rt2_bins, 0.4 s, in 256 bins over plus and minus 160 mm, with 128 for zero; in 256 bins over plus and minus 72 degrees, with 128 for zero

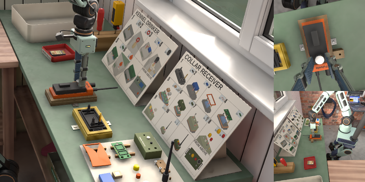R 408 148 902, 0 1 -100, -41 91 0, 34. Base. Camera 415 -1330 1697, 12 87 -49, 99 -7 13

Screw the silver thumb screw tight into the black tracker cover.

0 128 128 128 128 128 128 227 128 128 128
